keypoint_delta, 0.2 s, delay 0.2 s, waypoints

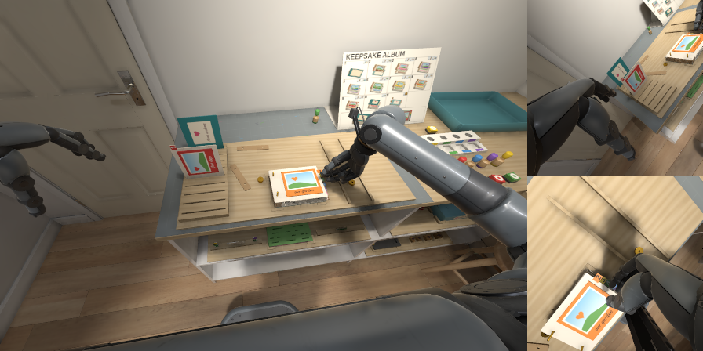R 206 496 395, -77 63 -12, 62 78 8, 14, tips 17 31 124, 25 63 125, 6 62 124, -13 41 67. L -336 267 203, -1 100 0, -21 0 -98, 96, tips 17 13 122, 29 -106 123, 6 -107 125, -18 -107 121. Base. Head -8 52. Camera 574, 0 79 62, 100 0 0

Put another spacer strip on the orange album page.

R506480501519526503518515502t500500499i500500500m500500500r500500499 L500500500t500500500i500500500m500500500r500500500 B500500500
